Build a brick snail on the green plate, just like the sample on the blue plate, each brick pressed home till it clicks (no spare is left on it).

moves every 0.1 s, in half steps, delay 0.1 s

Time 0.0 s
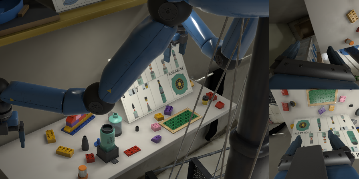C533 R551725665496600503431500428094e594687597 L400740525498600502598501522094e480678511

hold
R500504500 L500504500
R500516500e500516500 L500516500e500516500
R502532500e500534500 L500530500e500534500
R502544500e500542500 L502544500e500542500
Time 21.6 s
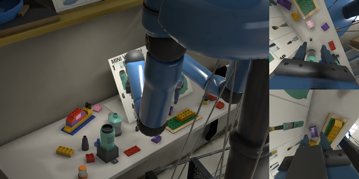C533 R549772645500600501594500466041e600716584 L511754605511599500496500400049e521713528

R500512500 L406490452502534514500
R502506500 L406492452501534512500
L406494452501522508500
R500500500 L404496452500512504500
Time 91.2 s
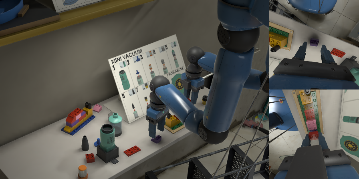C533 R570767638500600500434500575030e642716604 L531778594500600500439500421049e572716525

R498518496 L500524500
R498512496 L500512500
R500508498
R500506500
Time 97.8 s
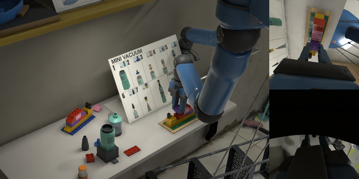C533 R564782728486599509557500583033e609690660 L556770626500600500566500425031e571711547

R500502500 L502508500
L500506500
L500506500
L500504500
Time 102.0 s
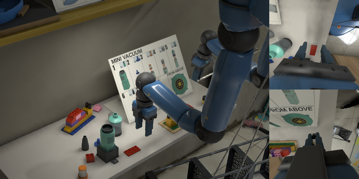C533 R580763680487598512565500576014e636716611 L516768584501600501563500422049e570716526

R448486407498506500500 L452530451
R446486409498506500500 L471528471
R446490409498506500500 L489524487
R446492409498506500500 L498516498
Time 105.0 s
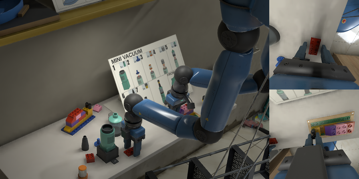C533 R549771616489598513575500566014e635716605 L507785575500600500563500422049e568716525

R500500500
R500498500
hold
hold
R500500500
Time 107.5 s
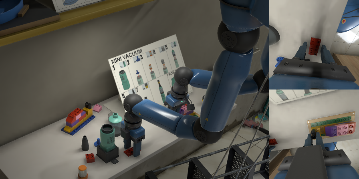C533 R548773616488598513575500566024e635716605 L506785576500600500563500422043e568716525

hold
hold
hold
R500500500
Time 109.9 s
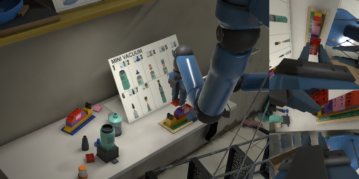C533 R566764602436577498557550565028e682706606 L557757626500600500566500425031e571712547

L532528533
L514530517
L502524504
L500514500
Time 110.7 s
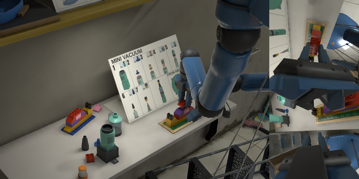C533 R566764602436577498557550565028e682706606 L563764632500600500566500425031e572709553

L500512498
L500522496
L500518496
L500510500
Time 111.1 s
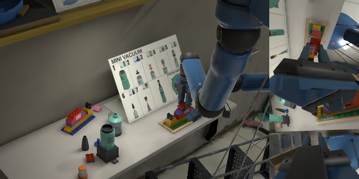C533 R566764602436577498557550565028e682706606 L563767632500600500566500425031e572710552

L500508500
L500506500
hold
hold
L500510500
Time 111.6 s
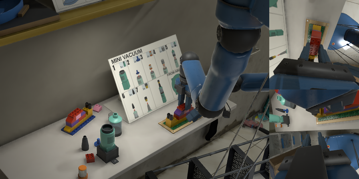C533 R566764602436577498557550565028e682706606 L563768632500600500566500425031e572710552

L500518500
L500524500
L500530498
L500532498
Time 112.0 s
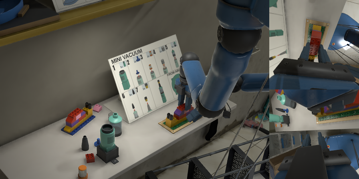C533 R566763602436577498557549566028e682706606 L563769632500600501566501425031e572709553

hold
L500530498
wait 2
L500516498500500500513
L500504498
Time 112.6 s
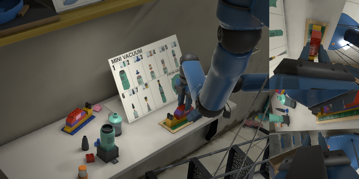C533 R566763602436577498557550566028e682706606 L563769632500600500566500425031e572709553

L500500500
R500498500
L500496498
hold
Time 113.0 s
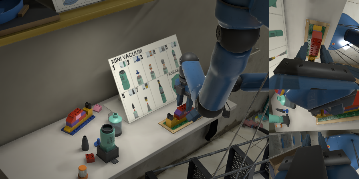C533 R566763602436577498557550565028e682706606 L563770632500600500566500425044e572710553

hold
hold
hold
hold
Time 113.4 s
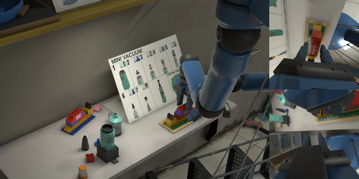C533 R566763602436577498557550565028e682706606 L563769632500600500566500425044e572710552

hold
L500488500
L500476500
L500470502506500501500
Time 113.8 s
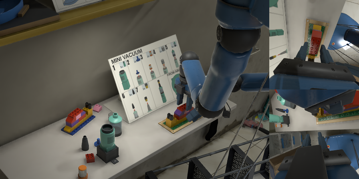C533 R566763602436577498557550565028e682706606 L563767632500600500566500425044e572710552

L500468504514500502500
L498468504523500506500
L499468506529500507500
L499470508531500507500
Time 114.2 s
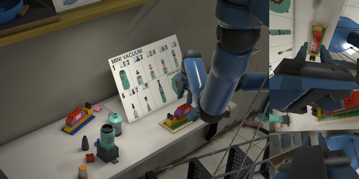C533 R566763602436577498557550565028e682706606 L563760633497599514566512426044e573711547

L499470508533500504500
L499468508533500504500
L497468508533500504500
L499468508533502504500
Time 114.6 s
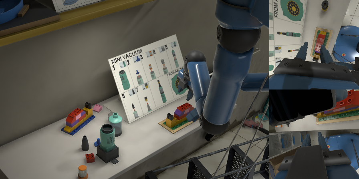C533 R566763602436577498557550565028e682706606 L563753635494592538565532431044e575715536

L499468508533500504500
L499466508533500504500
L499466508533500504500
L499472506528500503500
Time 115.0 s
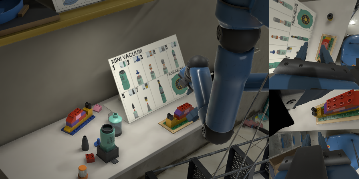C533 R566763602436577498557550565028e682706606 L562746636492580560563550441044e576716525

L500480502520500502500
L500490502510500501500
L500496502504500500500
hold
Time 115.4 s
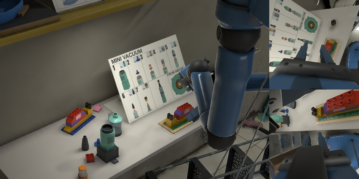C533 R566763602436577498557550565028e682706606 L562742637491572569563558448044e576716519

hold
hold
hold
hold
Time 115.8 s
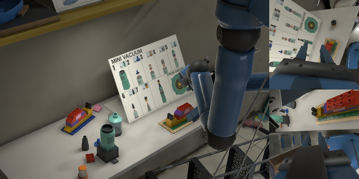C533 R566763602436577498557550565028e682706606 L562742637492571570563558448044e576716519

hold
hold
hold
hold
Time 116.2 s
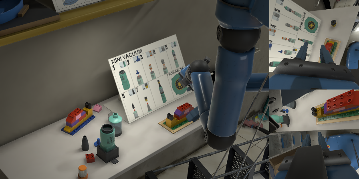C533 R566763602436577498557550565028e682706606 L562742637492571569563558448044e576716519

done
